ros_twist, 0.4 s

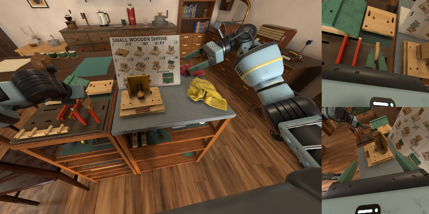R 657 -218 1027, 14 88 -45, 99 -16 -1, 110. L 661 278 907, 68 0 -73, 0 -100 0, 7. Base. Head -10 46. Camera 217 -14 1234, 68 -12 -72, -17 -98 0

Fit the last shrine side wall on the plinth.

right_twist: {linear: {x: 0.000, y: 0.000, z: 0.000}, angular: {x: 0.00, y: 0.00, z: 0.00}}
right_gripper: {position: 0.110}
left_twist: {linear: {x: 0.000, y: -0.007, z: 0.084}, angular: {x: 0.00, y: 0.00, z: 0.00}}
left_gripper: {position: 0.000}
cmd_vel: {linear: {x: 0.000, y: 0.000}, angular: {z: 0.000}}
head: {pan: 0.00, tilt: 0.00}
